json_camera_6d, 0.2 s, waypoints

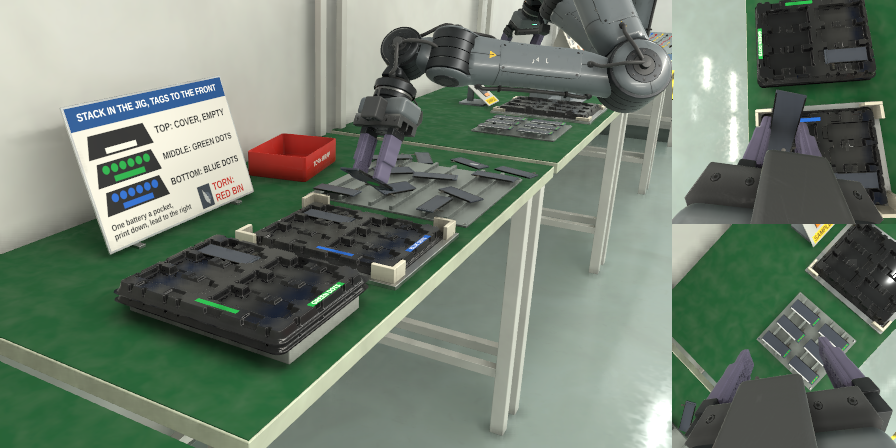R 520 -497 2030, -17 66 73, 93 -14 34, 94. L 56 -81 1130, -28 95 -13, -72 -12 68, 37. Base. Camera 481, 1 -93 -36
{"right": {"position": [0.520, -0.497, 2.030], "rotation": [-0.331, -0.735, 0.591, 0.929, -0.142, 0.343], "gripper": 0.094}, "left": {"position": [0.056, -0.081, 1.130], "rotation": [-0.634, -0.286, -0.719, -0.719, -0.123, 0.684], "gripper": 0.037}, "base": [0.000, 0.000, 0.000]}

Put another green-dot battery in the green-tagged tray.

{"right": {"position": [0.520, -0.497, 2.030], "rotation": [-0.330, -0.734, 0.594, 0.930, -0.145, 0.337], "gripper": 0.094}, "left": {"position": [0.050, -0.072, 1.115], "rotation": [-0.750, -0.251, -0.612, -0.609, -0.100, 0.787], "gripper": 0.027}, "base": [0.000, 0.000, 0.000]}
